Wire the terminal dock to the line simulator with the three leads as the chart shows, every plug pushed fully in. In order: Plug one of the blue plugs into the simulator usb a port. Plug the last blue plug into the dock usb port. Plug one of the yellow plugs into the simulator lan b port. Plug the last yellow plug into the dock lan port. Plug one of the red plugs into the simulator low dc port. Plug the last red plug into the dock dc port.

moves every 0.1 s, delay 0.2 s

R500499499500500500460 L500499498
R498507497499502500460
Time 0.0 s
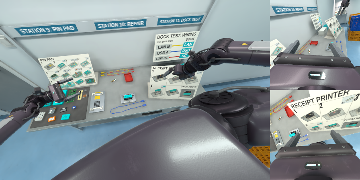C556 R565611356481590539597522496110e616514272 L404615339580507560556528422110e385570229

R494518495498505500460 L500499499
R487531491497509499500
R480541486495513498500
R473544481494516499460
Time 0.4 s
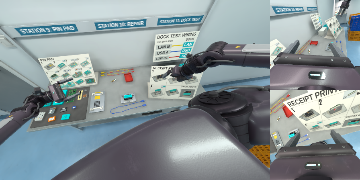C556 R562619354485591538597521488103e616518279 L404615339580507560556528422110e385570230

R467540477493517499460
R461534473493518500460
R458529471493518500471
R456525470493518500500
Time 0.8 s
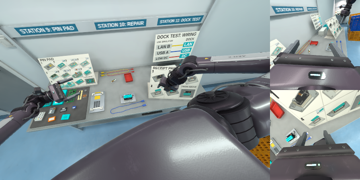C556 R548637344494595530591518461046e614535300 L404615339580507560556528422110e385570229

R454522470494518500500
R456518472494517500500e457558538
R461512476495515501500e455538532
R464510478495513501500e455518531
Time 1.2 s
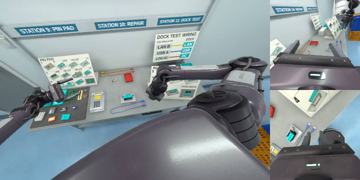C556 R529647332501598521577513437031e600563317 L404615339580507560556528422110e385570229

R461511475494514501500e447507534
R455511473494517501500e438502534
R451512471494519501500e434502528
R450512469493519502500e435497521
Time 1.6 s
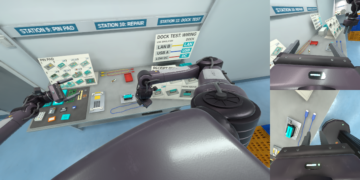C556 R511652321503599512561508421031e577568331 L405615339580507560556528422110e385570229

R454511469494518503500e442494514
R461511471495516503500e449492508
R471510475496513503500e461492504
R481507482497509503500e477497501
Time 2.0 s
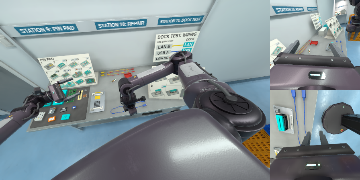C556 R491658308503600503537502407031e552566338 L405615339580507560556528422110e386570229

R490503489498505502500
hold
hold
hold
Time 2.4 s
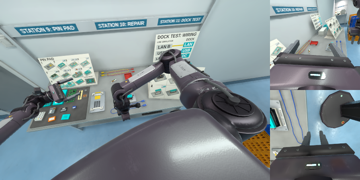C556 R485660303500600500528500404031e545565338 L405615339580507560556528422110e385570229

hold
hold
R502499499
hold
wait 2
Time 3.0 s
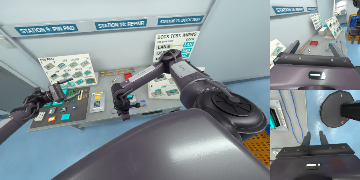C556 R486660303500600500529500404031e545565338 L405615339580507560556528422110e385570229

B502496500
B505486500
B510472500
B514461500
B518452500
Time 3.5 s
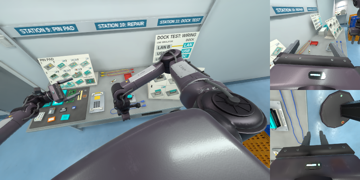C556 R486660304501600501529500404031e549565341 L405615340580506560556528422110e388570233

B520446500
B521443501
B520445501
B518449501
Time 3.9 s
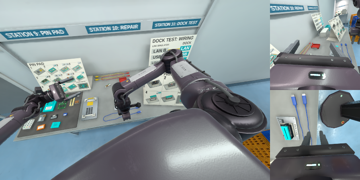C556 R486660303500600500529500404031e547565340 L405615339580507560556528422110e387570231

B516456500
B513465500
B508477500
B504489500
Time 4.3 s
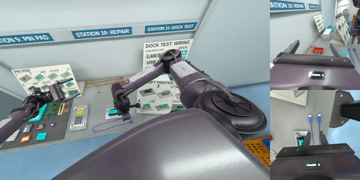C556 R485660303500600500529500404031e545565338 L405615339580507560556528422110e385570229

hold
hold
hold
hold
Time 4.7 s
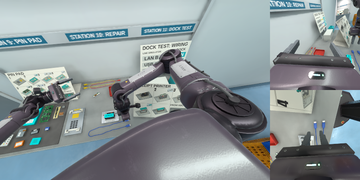C556 R485660303500600500529500404031e544565337 L404615338580507560556528422110e385570228

hold
hold
hold
hold
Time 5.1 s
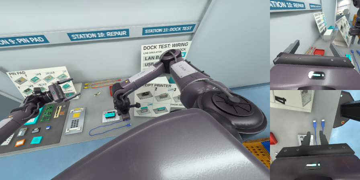C556 R486660303500600500529500404031e545565338 L405615339580507560556528422110e385570229

R501510499
R502521499
R502527500500501500500 L502499500
R501529500
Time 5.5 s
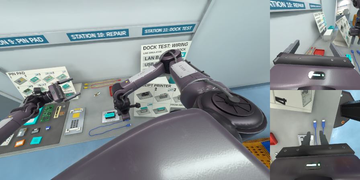C556 R486663303500600500529500404031e545568337 L405615339580507560556528422110e385570229

R502528500
R502525500500501501500
R502521500
R502517499
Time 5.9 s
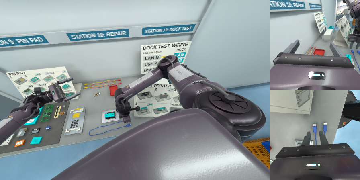C556 R486676303501600500528500404031e545574335 L405615339580507560556528422110e385570229

R501512499500500500500
R500509500e495502499
hold
R501501500
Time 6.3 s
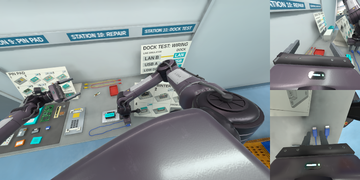C556 R486683303500600500527500404031e543576334 L405615339580507560556528422110e385570229

hold
hold
R501500499
R501501499
hold
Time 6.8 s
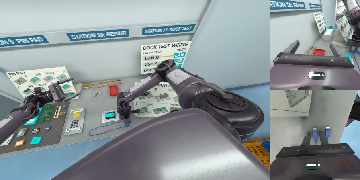C556 R486684303500600500527500404031e543576334 L405615339580507560556528422110e385570229

hold
R501500499500500500469
hold
hold
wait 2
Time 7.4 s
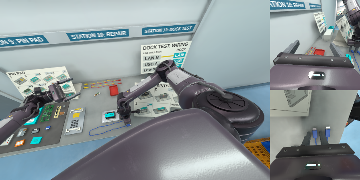C556 R486684303500600500527500404026e543577334 L405615339580507560556528422110e385570229

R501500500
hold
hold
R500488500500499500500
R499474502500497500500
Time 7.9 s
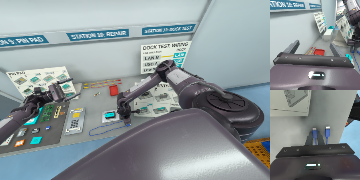C556 R486684303500600500527500404015e543577334 L405615339580507560556528422110e385570229

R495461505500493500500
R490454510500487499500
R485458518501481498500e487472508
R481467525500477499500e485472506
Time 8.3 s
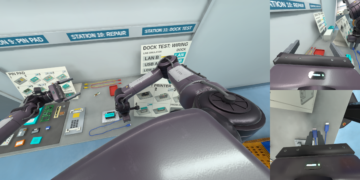C556 R484668306500600500538500407016e543569337 L405615339580507560556528422110e385570229

R480478533500475500500
R482487540499475501500
R486495544498475502500
R490500547498476503500
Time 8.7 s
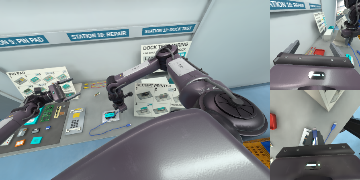C556 R475658320501600500569499427015e539559339 L405615339580507560556528422110e386570229

R495504549498477503500
R500506549497477503500
R509508547496477503500
R520509543496477502500e499495500
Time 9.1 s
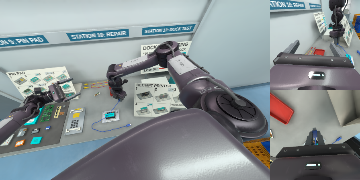C556 R472660341498600495590499457015e539556339 L405615339580507560556528422110e385570229

R534508533497478502500e509495502
R546506523498479502500e520494503
R555504514498482501500
R559502508499485500500
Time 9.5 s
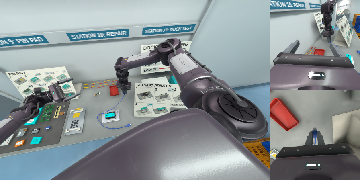C556 R485664357498599489599500489015e545554339 L405615339580507560556528422110e386570228

R561501504500488500500
R561498502500491499500
R560497502500493499500
R559496503501494500500e542497489
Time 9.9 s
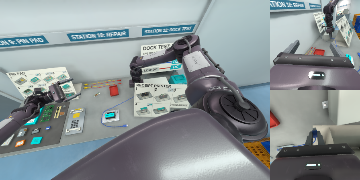C556 R511665360501599488600500508015e563550339 L405616339580507560556528422110e385570229

R556495503502496500500e541498486
R551494503502497500500e537501484
R543494503502497500500e530503485
R535495503502498500500
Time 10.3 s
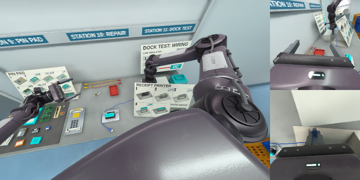C556 R535662362501600490599501515015e582548332 L405615339580507560556528422110e385570228

R524495504503499500500
R515495502
R508497500
R503499499501500499500
